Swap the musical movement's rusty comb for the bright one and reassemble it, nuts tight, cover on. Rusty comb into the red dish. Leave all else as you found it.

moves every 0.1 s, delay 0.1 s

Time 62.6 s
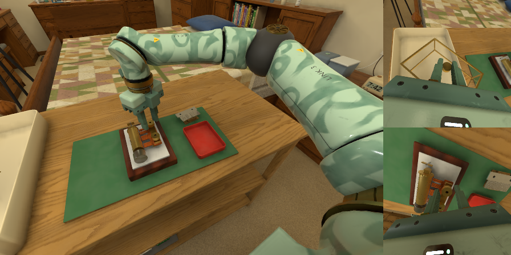C546 R468585339500600499562500578035e540529333 L370559291493557582600500509021e376553178 E469545

R500500499500540500500
R500499500501521500478
R501499500501489500500
R501499499500460500500
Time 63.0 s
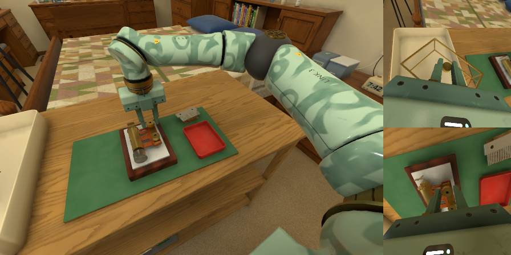C546 R468585340500600500591500542022e540531333 L370559291493557582600500509021e376553178 E469545

R501499499500445500500
R501499499500442500500
R501499499500442500500
R501499499500442500500
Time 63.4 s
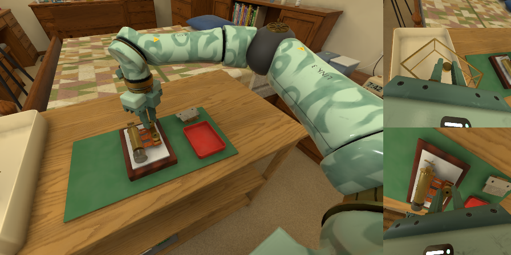C546 R468585339500600500536500593022e540528333 L370559291493557582600500509021e376553178 E469545

R501499499500442500500
R501499499500443500500
R501499500500442499500
R501499500500442499500
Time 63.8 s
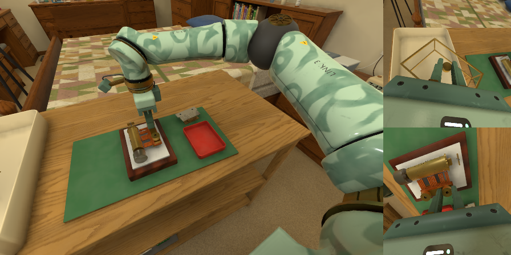C546 R468585339500600500454500589022e540525332 L370559291493557582600500509021e376553178 E469545

R501499500500443500500
R501499500500442500500
R501499500500443500500
R501499500500446500500
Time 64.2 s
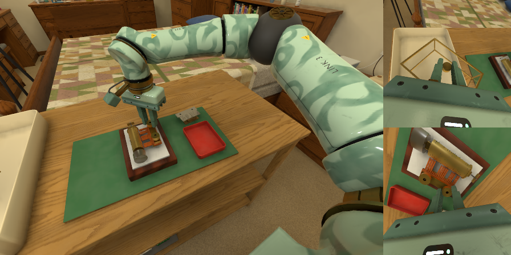C546 R468585339500600500403500525022e539522332 L370559291493557582600500509021e376553178 E469545

R501499500500459500500
R501499500500474500500
R501498500500488500500
hold
